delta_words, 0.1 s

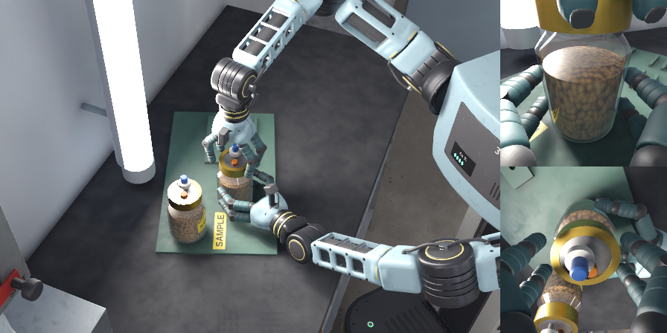R -14 984 917, 0 100 0, 88 0 -48, 71, tips 19 -44 131, 19 43 131, -19 44 131, -19 -43 131. L -4 1066 908, -65 11 75, 76 0 65, 72, tips 19 44 131, 19 -44 131, -19 -44 131, -19 43 131. Base. Camera 1122, 1 74 67, 100 -2 0

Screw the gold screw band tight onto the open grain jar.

R near 1 ccw 33 close 1t500500500i500500500m500500500 L right 0 close 15t500478498i500535494m500535494r500465494 B500500500
